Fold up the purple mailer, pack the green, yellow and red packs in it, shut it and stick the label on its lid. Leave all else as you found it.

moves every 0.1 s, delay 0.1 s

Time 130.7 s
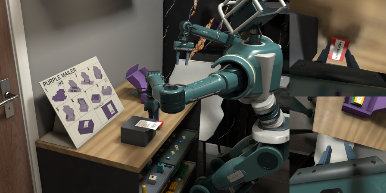C522 R553643729491598481401490493042e628613748 L510670600500600500539500592049e524613525

L503476528499484500500
L503484533500482500500
L503489534500481500500
L503491533500481500500
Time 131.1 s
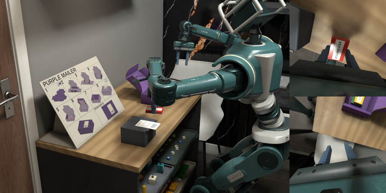C522 R553643729491598481401490493042e628613748 L511660612500600500517500599049e517610535

L503492533500482501500
L503492534501482501500e489491532
L503492533501481500500e490492532
L503492533500481500500
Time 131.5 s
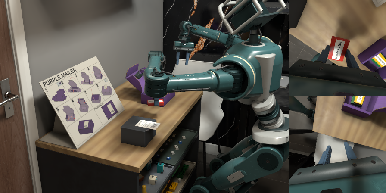C522 R553644729491598481401490493042e628613748 L513657627500600500489500599049e511608550

L503494533500482500500
L503497534500482501500
L503496534501481501500
L503497533501481500500
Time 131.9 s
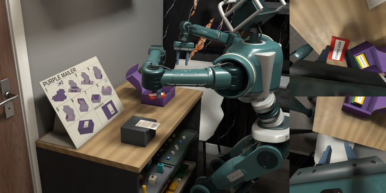C522 R553644729491598481401490493042e628612748 L514654640500600500465501594049e508606565

L503498534500482500500
L503499535500482501500
L504500534500482501500
L503501534501481501500e505495531
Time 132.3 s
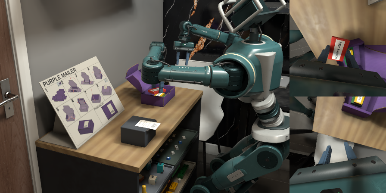C522 R553643729491598481401490493042e628612748 L516654656500600500437500578049e508606580

L503501534501481501500
L503500535501481500500
L503500535500482500500
L503502533500483501500
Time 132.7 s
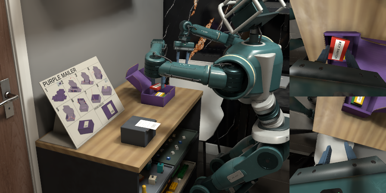C522 R553643729491598481401490493042e628613748 L517654669500600500420500560049e510604594

L503502531500484501500
L502500518501490500500
L501500506501496500500
hold
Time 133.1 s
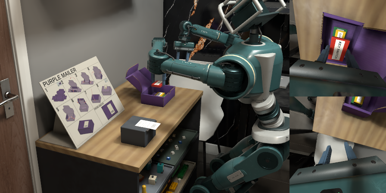C522 R553643729491598481401490493042e628613748 L518654681500600500408500540049e515604606

hold
L500514500
L500527500
L500530500
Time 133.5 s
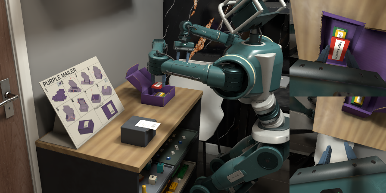C522 R553643729491598481401490493042e628613748 L518658681500600500408500540049e515605606

L500524500
L501519500
L500514500
L500508500
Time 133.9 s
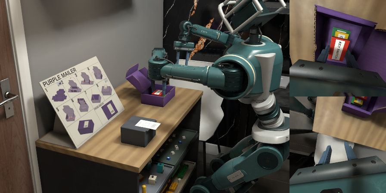C522 R553643729491598481401490493042e628613748 L518668681500600500408500540049e515611606

L500502500500500500512
L500502499
hold
hold
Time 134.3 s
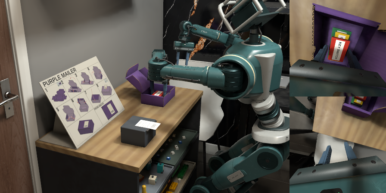C522 R553643729491598481401490493042e628613748 L518670681500600500408500540061e514612606

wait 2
R500498500 L500498501
R500494500e501493500 L500493501e500493501
R500487500e501486500 L500486500e500485500
R500480500e501480500 L500480499e500479500
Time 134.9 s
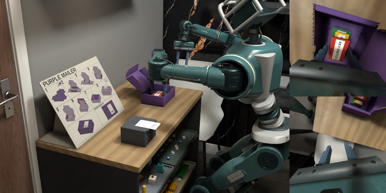C522 R553642729491598481401490493042e628612748 L518668681500600500408500540061e515611606

R500475500e500476500 L500476500e500476500
R500472500e499475500 L500472500e500474500
R500475500e499478500 L500474500e500477500
R500482500e500482500 L500481500e500483500
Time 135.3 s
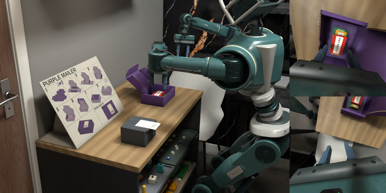C522 R553633729491598481401490493042e628602748 L518660681500600500408500540061e515600606

R500484500e500484500 L500485500e500485500
R500484500e500484500 L500485500e500484500
R500483500e500484500 L500483500e500483500
R500484500e500484500 L500484500e500484500
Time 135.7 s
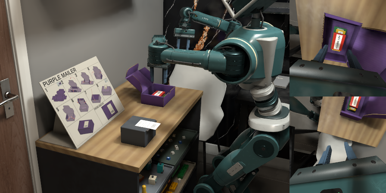C522 R553625729491598481401490493042e628594748 L518651681500600500408500540061e515593606

R500485500e500485500 L500485500e500485500
R500486500e500485500 L500486500e500486500
R500485500e500485500 L500485500e500485500
R500485500e500485500 L500486500e500485500
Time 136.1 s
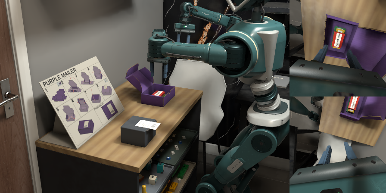C522 R553617729491598481401490493042e628588748 L518643681500600500408500540061e515586606

R500486500e500485500 L500486500e500485500
R500487500e501485500 L500486500e500486500
R500491500e502487500 L500490500e500487500
hold
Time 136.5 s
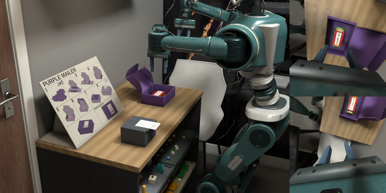C522 R553611729491598481401490493042e628581748 L518637681500600500408500540061e515580606

R500500500
hold
hold
hold
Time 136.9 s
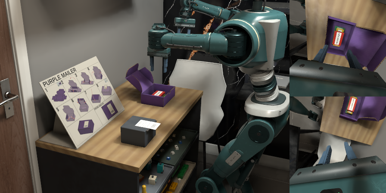C522 R553610729491598481401490493042e628579748 L518636681500600500408500540061e515578606

R492515491496504501540 L484494496501500503517
R483532482493509501500 L467488493503500507500
R479541478491512501500 L457486494504500508500
R478543476490513501500 L454486497505500508500
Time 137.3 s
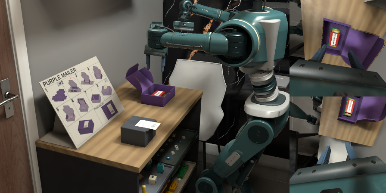C522 R550617725489597477401489500052e627583748 L512634680495600502409495540073e513576603

R478544476490513501500 L453489505506500506500
R477544476489512501500 L454495512507501504500
R477544476489512500500 L459509515506501503500
R478543477489512499500 L467522514505501502500
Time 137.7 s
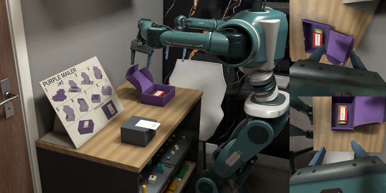C522 R540636714483592464403490521082e623593745 L491629682487598511410483539078e513575601

R478542477490512499500 L478533510
R480538478491510500500 L489539505502500501500
R485530481494506500500 L496537503
R490522485497503500500 L498528501
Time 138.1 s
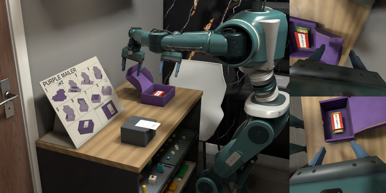C522 R531654704478586454407496538082e617603740 L481642686485598516410480539078e515582606

R495512491 L499515501
hold
hold
L501500500
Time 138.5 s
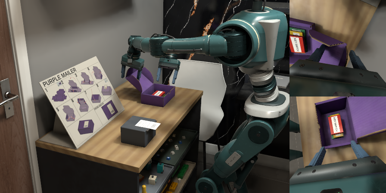C522 R528660700477585452408498540082e614607737 L480649686485597516410479539078e516586608

R499500500
hold
R500502500500501500500 L500500500
R501505499
R501509499 L504500498
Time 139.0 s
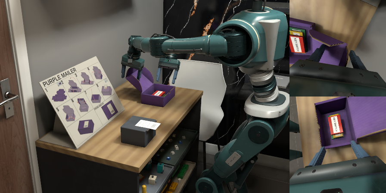C522 R528660700477585453409497540082e614607737 L480649686485597516410479539078e516586608

R501510498 L511501496
R501510499 L516497494
R500509500 L520488493499500498500
R501511500 L523482493
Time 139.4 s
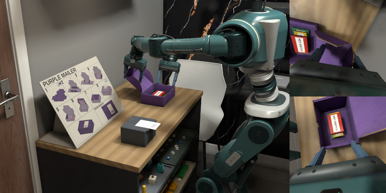C522 R528663699476585452409498541082e615608737 L485649685484597516410479539078e514586604

R501511500 L526481493498500497500
L529484492498500497500
L530487492499500497500
L531491491499500497500
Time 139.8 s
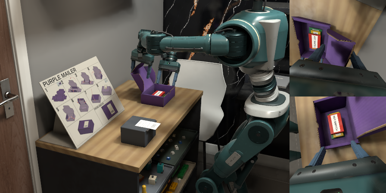C522 R528663699477584451409499541082e614609737 L496641681487598515410482539078e512581599

L532495490498500497500
L533499490498500497500
L533502490499500497500
L531507490499500496500
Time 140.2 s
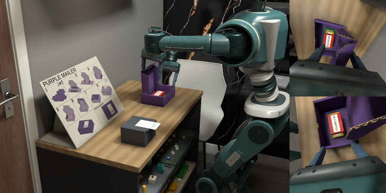C522 R528663699477584451409499541082e614609737 L510638677491599513409486539078e510579594

L530511490498500496500
L528516490498500496497
L526519491498501496500
L518517493498500495497
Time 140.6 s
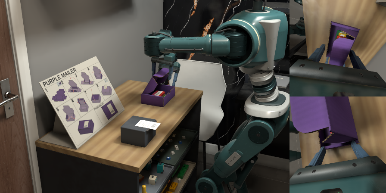C522 R528663699477584451409499541082e614609737 L522641673495599512409491539078e510582592

L511513496498500494500
L503508499498500496491
L498506501500500500500
L494507503502500505487
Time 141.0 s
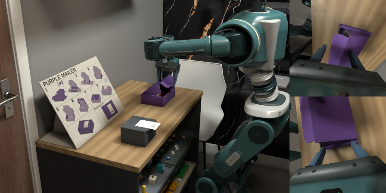C522 R528663699477584451409499541082e614609737 L528648670502600509408498540067e510585592

L489509504505500512500
L488509505506500515495
L489507505507500514500
L489506505506500512495
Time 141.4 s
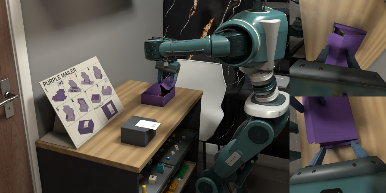C522 R528663699477584451409499541082e614609737 L525651671487598515410482539053e510586592

L490506504504500510500
L492507504504500509492
L495508502504501510500e500499502
Re503500502 L498510501504500510497
